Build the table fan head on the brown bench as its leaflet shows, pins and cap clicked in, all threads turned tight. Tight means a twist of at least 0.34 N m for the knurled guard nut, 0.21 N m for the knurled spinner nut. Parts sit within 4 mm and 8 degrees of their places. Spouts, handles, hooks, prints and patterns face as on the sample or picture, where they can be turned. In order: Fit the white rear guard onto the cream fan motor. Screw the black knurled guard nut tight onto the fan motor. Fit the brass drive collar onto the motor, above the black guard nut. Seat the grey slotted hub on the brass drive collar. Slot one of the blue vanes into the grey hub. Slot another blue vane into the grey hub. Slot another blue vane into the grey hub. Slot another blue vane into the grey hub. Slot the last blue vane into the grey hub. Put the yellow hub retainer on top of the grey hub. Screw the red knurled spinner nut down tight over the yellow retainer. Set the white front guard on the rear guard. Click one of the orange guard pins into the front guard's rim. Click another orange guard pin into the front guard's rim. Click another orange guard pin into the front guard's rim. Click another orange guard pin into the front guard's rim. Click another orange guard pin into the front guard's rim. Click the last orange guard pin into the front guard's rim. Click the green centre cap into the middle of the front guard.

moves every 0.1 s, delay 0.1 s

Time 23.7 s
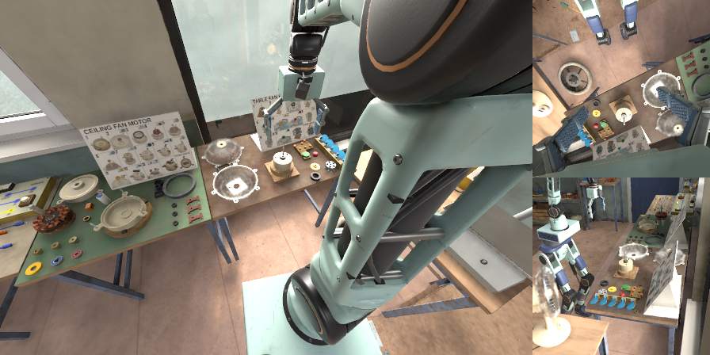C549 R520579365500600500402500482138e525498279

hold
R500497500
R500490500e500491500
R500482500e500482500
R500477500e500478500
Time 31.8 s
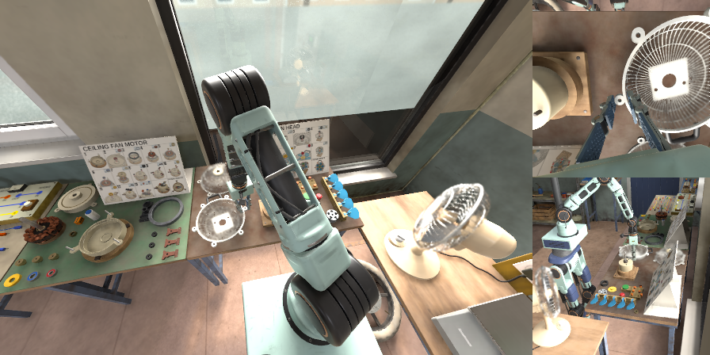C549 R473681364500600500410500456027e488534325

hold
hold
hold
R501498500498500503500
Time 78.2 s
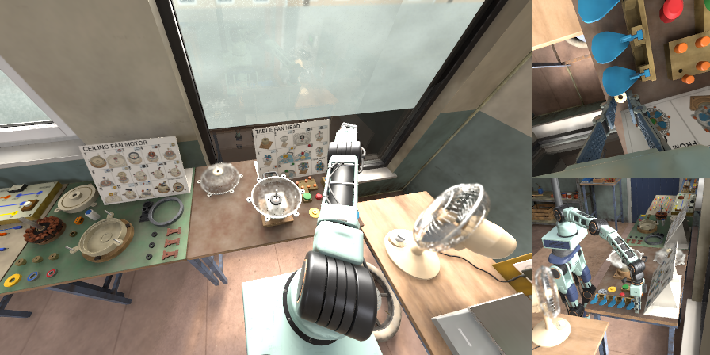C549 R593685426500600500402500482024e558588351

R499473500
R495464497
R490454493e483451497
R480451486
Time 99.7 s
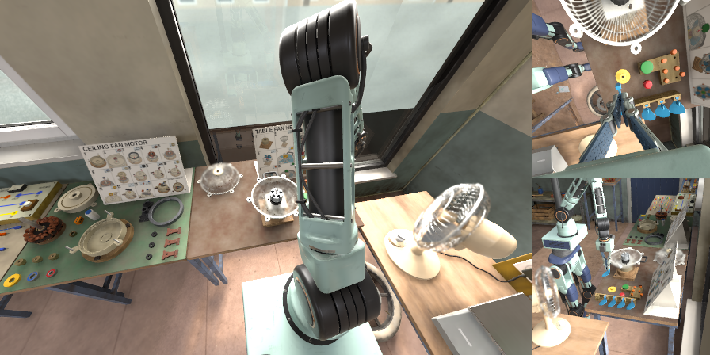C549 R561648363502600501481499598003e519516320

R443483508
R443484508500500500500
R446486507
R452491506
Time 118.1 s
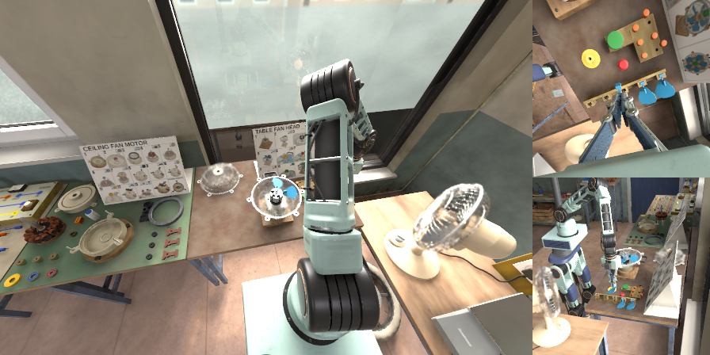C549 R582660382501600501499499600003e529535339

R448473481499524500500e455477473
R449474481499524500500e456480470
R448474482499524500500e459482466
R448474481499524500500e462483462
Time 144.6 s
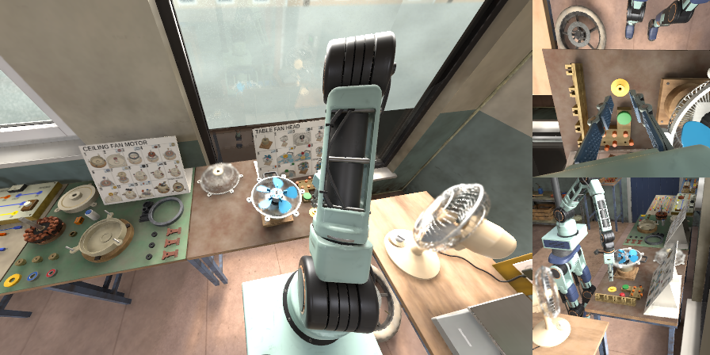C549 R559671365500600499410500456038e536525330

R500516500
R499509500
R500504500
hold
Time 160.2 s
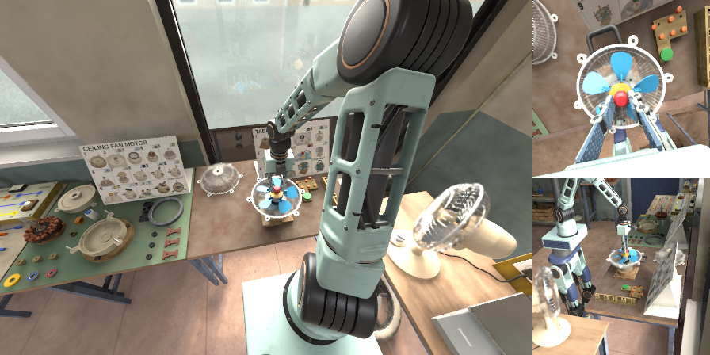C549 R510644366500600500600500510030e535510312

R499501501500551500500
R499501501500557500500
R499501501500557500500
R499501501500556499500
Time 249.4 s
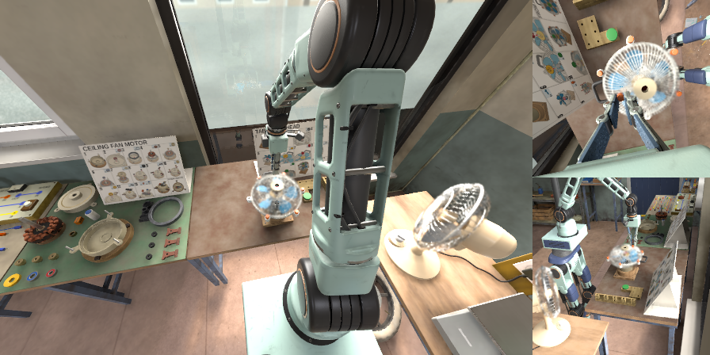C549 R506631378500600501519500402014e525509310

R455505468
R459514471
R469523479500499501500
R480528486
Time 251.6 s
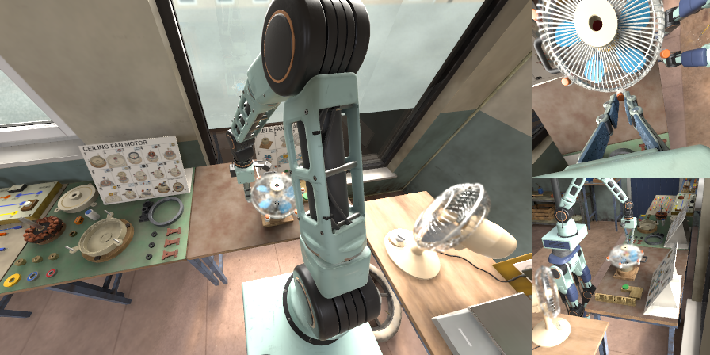C549 R480648360499600500519500402014e513512313

hold
hold
R500506501
R500511500
R500512501
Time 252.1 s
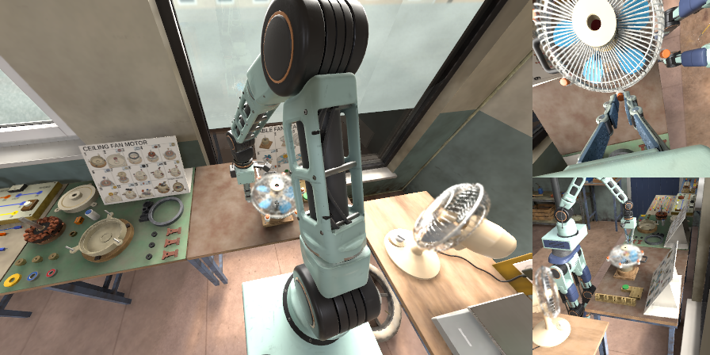C549 R480649360500600500519500402014e512513313

R500513501
R500512500
R500514501
hold
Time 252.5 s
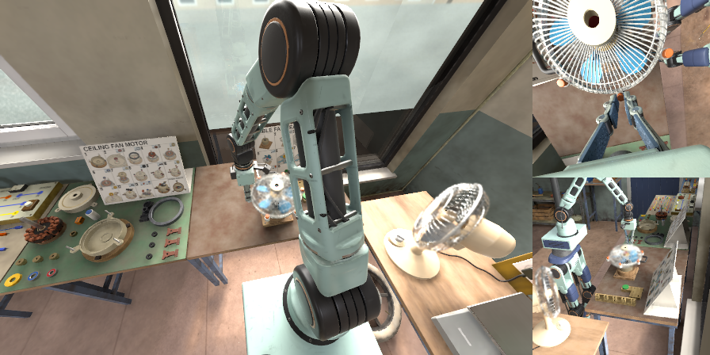C548 R480651361499600500519500402014e511514316

hold
R500507500
R500502500500500500511
R500500500
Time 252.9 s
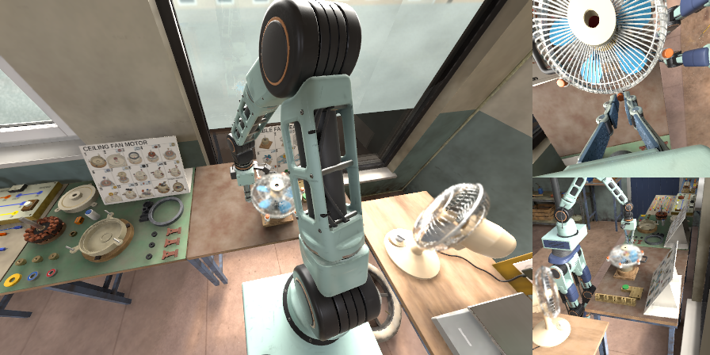C549 R480651360500600500519500402014e512514315

hold
hold
R500498500
R500488500
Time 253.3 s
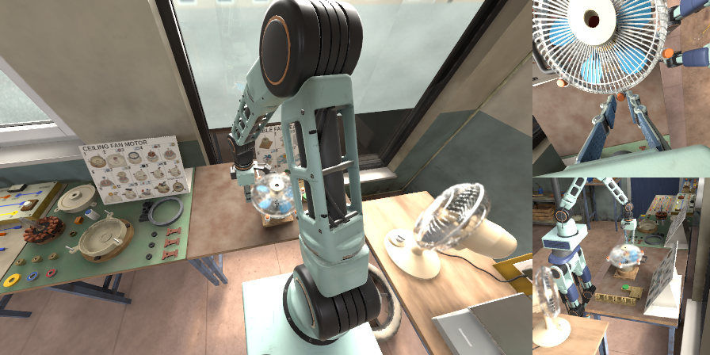C549 R480651360500600500519500402025e512514314

R502476501500500500532
R509462504
R519454507
R533461511
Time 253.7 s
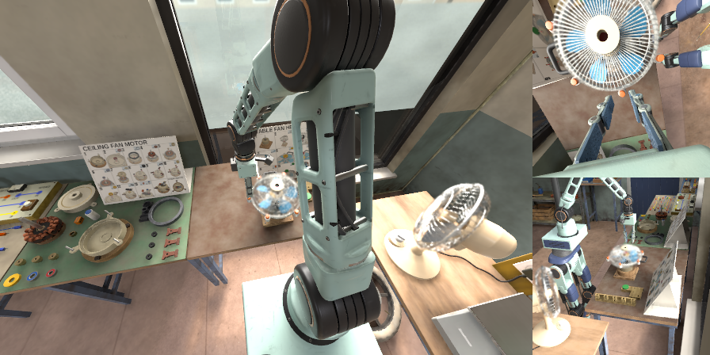C549 R483639361500600501519501402043e515509308

R546474516
R555490520
R560501522
R561508521499501499500
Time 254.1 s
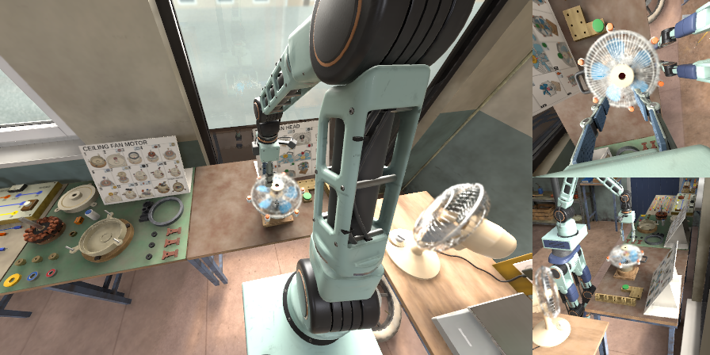C549 R503629368499600500520501402057e524505302

R561509521
R560511521
R560513521
R555520519
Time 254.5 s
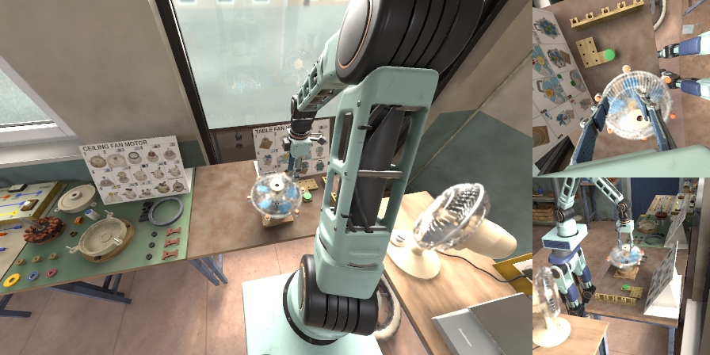C549 R530634378500600499519499402057e533509309

R549529517
R537537513e515521527
R526543509
R515545505
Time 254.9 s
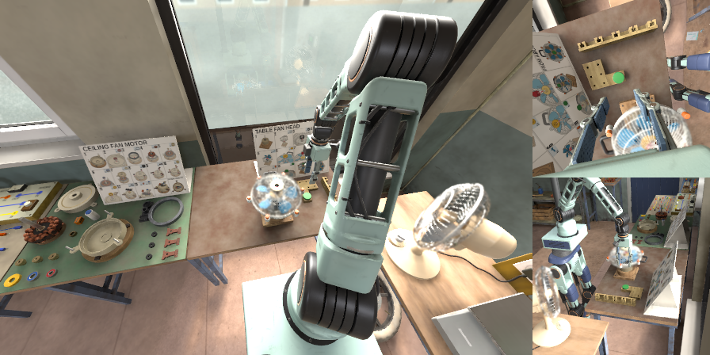C549 R549647385500600499519499402057e542517320

R508545503
R503543501
R500540500
R499531500
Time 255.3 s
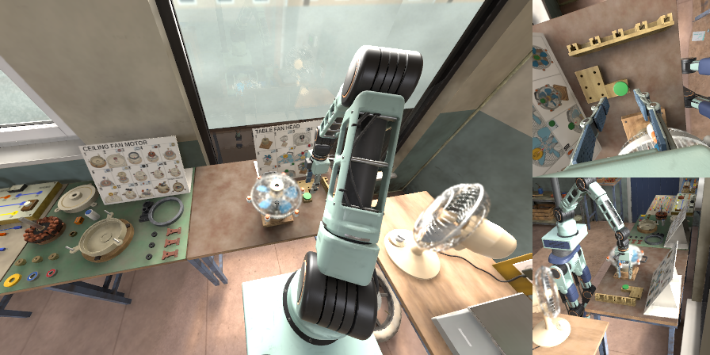C549 R553667386500600499518499402057e546528330

R499520500
R500512500
R500507500
hold
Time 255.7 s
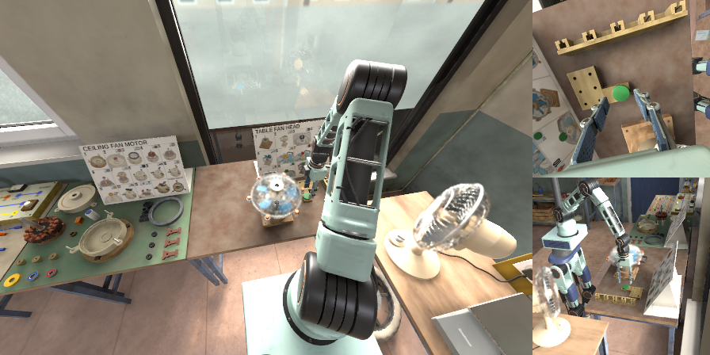C549 R553675386500600500518500402057e547534335

hold
hold
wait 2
R500509500
R500516500
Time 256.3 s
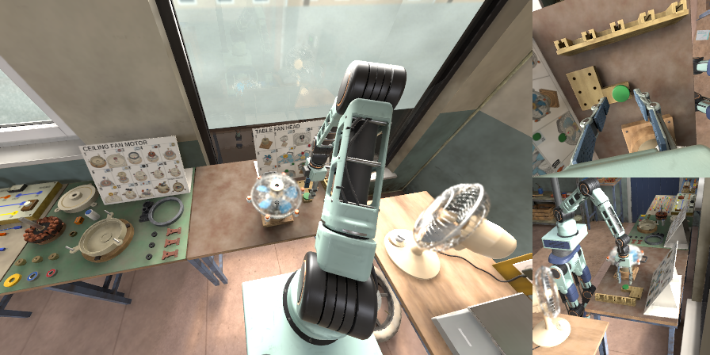C549 R553675386500600500518500402057e547534336

R500517501
R500514500
R500510500
R500506500
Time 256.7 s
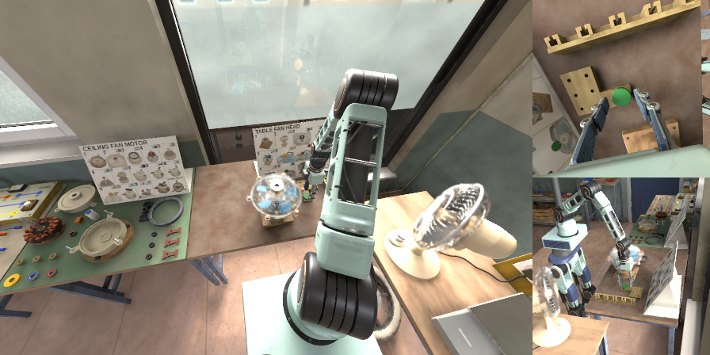C549 R553682386500600500518500402057e547539339

hold
R500501500
R500500500500500500460
R500500500500500500460
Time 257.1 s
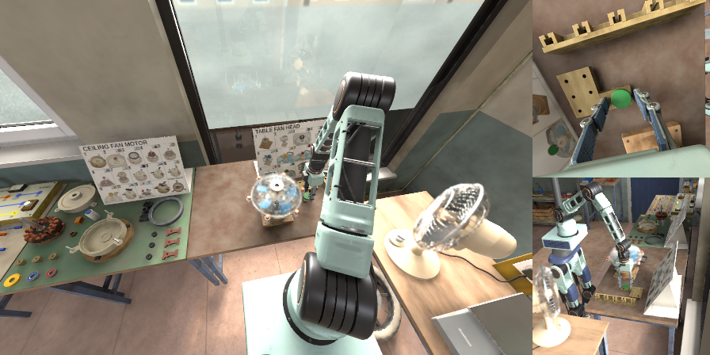C549 R553684386500600500518500402057e548540340

R500500500500500500460
R500500500500500500460
R500500500500500500490
R500500500500500500490
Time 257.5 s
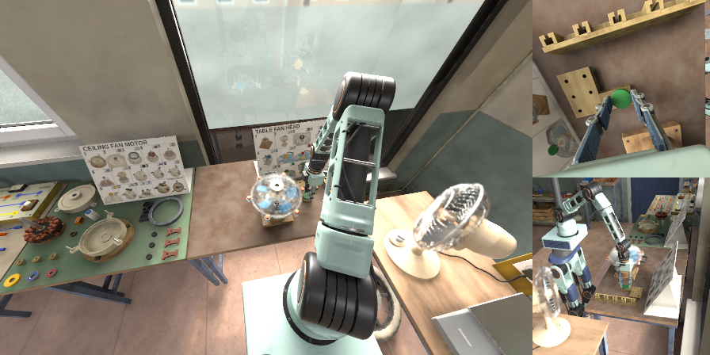C549 R553684386500600500518500402042e548540340

R500500500500500500490
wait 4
R500489500
R500476500
R500460500
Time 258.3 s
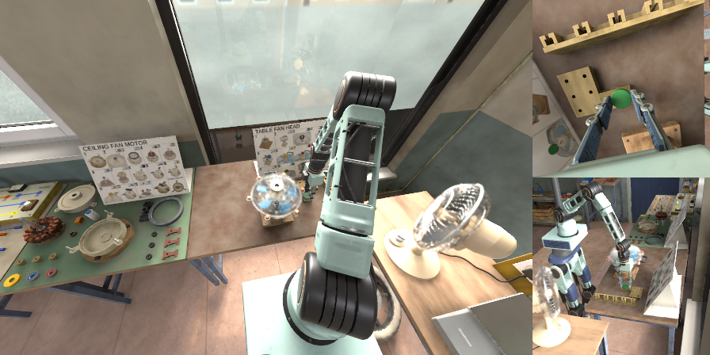C549 R553682386500600500518500402042e547539339

R499448499500502500500e492467476
R494441497500506500500e487464471
R487440495499512500500e483465469
R478443490499523500500e476468468
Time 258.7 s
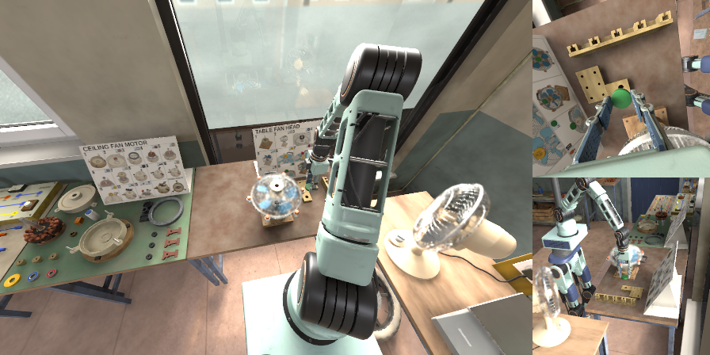C549 R552661386500600501515501401042e544525328

R469449486499533501500
R460458482499542500500
R455467479499548500500
R452475478499550500500
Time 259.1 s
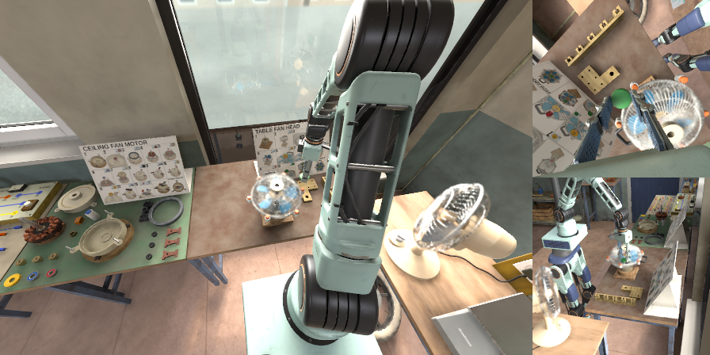C549 R539638380500600501468501405042e532511314

R452480478500550500500
R456487480500547500500
R462493482499542501500
R473501487499530501500
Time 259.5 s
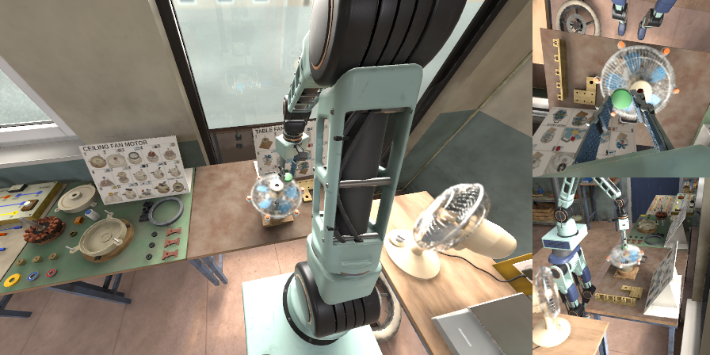C549 R519629370501600501412501452042e522505301

R484506493500518501500
R493507497500509501500
R498506499
hold
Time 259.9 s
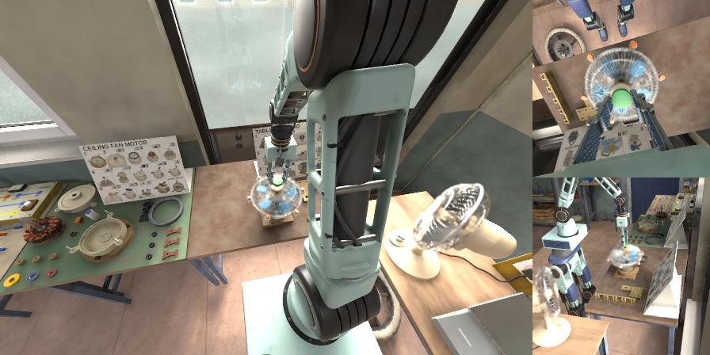C549 R511631366500600500402500482042e518505299

hold
hold
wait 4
R500504500
R500508500
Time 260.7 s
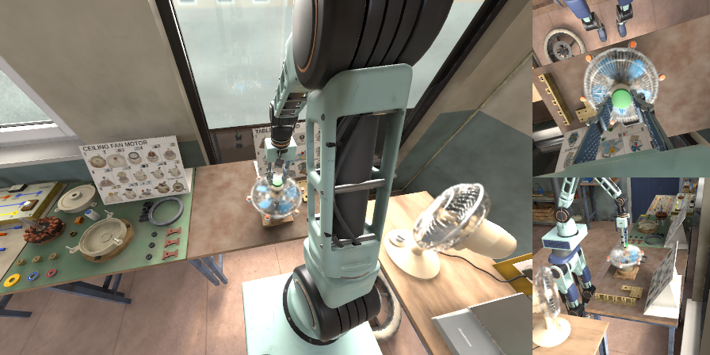C549 R511632366499600500402499482042e518505300

R500509501
R500507500
R500505500
R500504500
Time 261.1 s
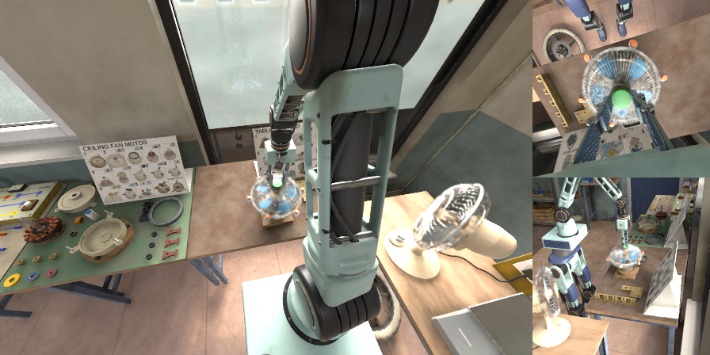C549 R511635366499600500402499482042e518506302

hold
hold
R500507500
R500512500
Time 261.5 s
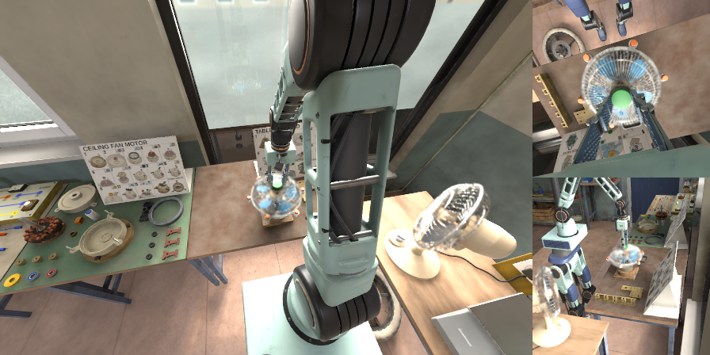C549 R511636366499600500402499482042e518506303

R500514500
R500516500
R500517500
hold
hold
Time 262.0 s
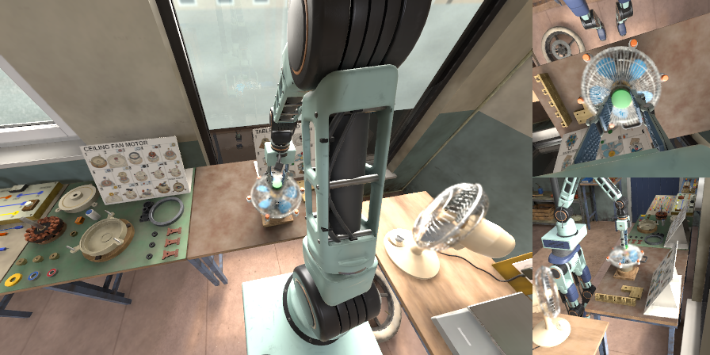C548 R510636367499600501402499482042e517506304

R500509500
R500502500499500499516
R500500500
hold
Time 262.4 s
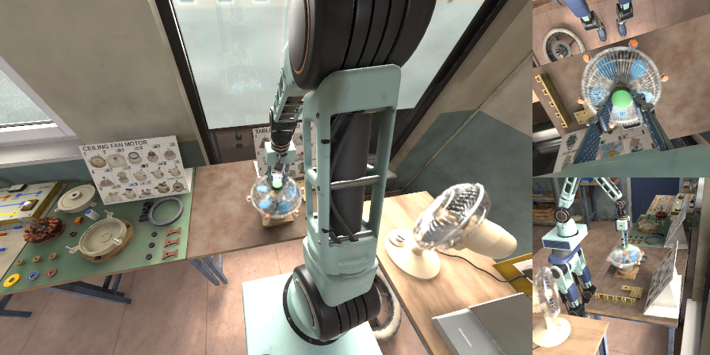C549 R511636366500600500402499482045e518506302

hold
R500498500
R500491500
R500482500
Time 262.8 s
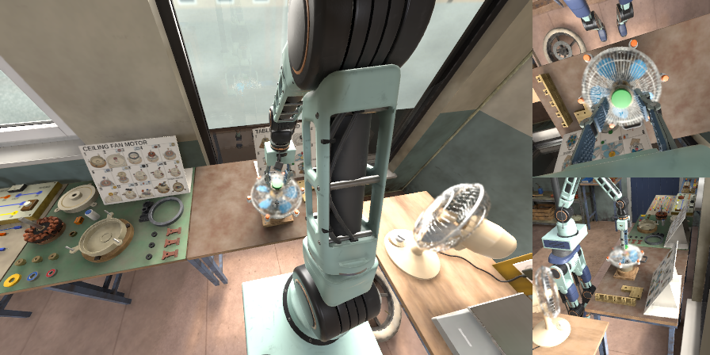C549 R511635366500600500402500482058e518506302

R500471500
R500463500
R500463500
R500471500
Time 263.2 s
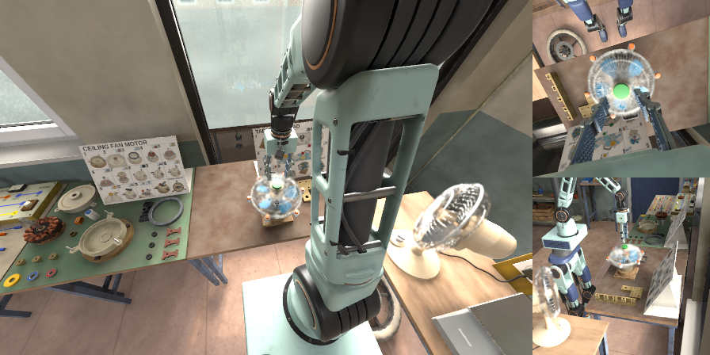C549 R511622366500600500402500482058e520503295

R500480501
R500487500
R500492500
R500495500
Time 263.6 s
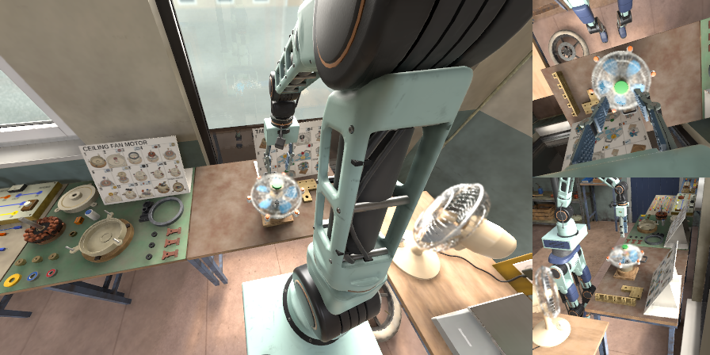C549 R510613366500600500402500482058e521501290

hold
hold
hold
hold
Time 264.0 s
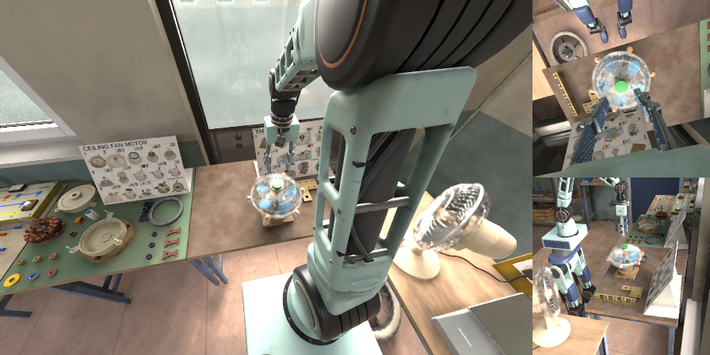C549 R510612366500600500402500482058e521501290

hold
hold
hold
hold
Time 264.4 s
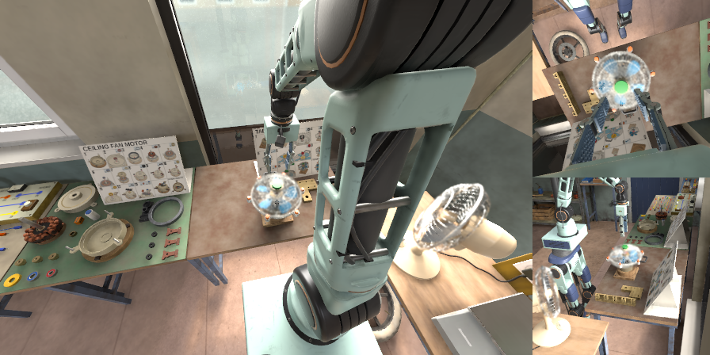C549 R510613366500600500402500482058e521501290

hold
hold
hold
hold
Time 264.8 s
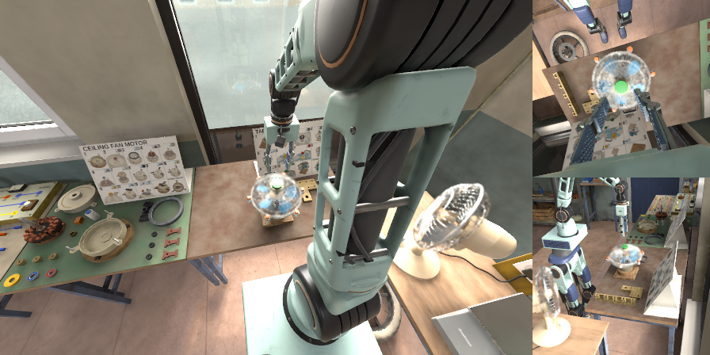C549 R510613366500600500402500482058e521501290

done
